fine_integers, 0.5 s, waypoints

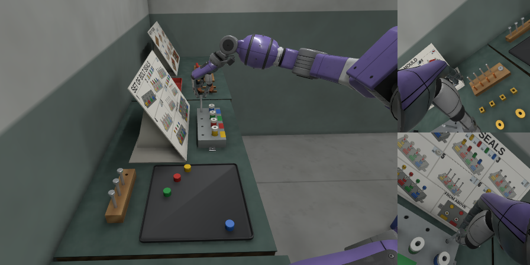R 519 -592 113, 3 0 -100, 100 2 3, 4, tips 15 32 124, 16 58 126, 7 45 64, -10 43 56. L 430 238 232, 0 0 -100, -100 0 0, 96, tips 15 12 123, 21 -106 124, 4 -106 125, -13 -107 122. Base. Camera 528 326 516, 0 -84 -54, -100 1 -1
51930,-59186,11280,21853,22266,259,415,1547,3216,12408,1578,5788,12555,671,4474,6353,-1006,4251,5627,42964,23796,23236,22216,-22208,-1,9600,1508,1201,12308,2106,-10572,12421,399,-10627,12528,-1252,-10684,12157,0,0,0

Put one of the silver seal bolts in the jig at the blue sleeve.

51921,-59178,10174,21851,22269,256,0,1628,4227,12126,1794,4712,12219,667,4470,6335,-1005,4255,5620,42976,23799,23252,22221,-22206,-3,9600,1508,1200,12308,2106,-10572,12421,399,-10627,12528,-1252,-10684,12157,-3,-9,1
